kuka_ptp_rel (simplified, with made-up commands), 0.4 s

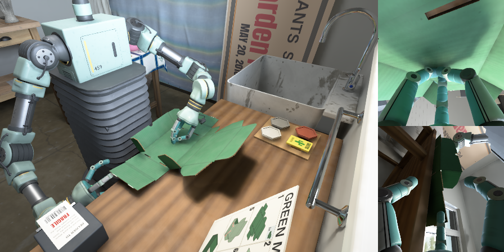R joints 4 39 -15 68 -64 105 17, 388 -246 752, 21 94 26, -31 -18 93, 91, tips 0 -54 147, 46 26 147, -46 26 147. L joints 55 26 -60 93 -122 94 39, 474 7 782, -15 -58 -80, 96 12 -26, 0, tips 0 -2 140, -1 -12 145, -10 -2 149. Torso joints 283. Base. Camera 931 -494 1362, -49 63 -60, 79 61 0

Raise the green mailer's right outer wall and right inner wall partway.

R: PTP_REL {A1 0.33, A2 7.08, A3 1.78, A4 23.33, A5 -4.15, A6 -22.55, A7 30.42}
R: GRIP(91.5)
L: PTP_REL {A1 0.03, A2 -0.02, A3 0.00, A4 -0.15, A5 0.06, A6 0.01, A7 -0.11}
L: SET_thumb({thumb_x 0.0, thumb_y -0.5, thumb_z -0.6})
L: SET_index({index_x -0.2, index_y -0.4, index_z -0.6})
L: SET_middle({middle_x 0.6, middle_y 0.2, middle_z -0.6})
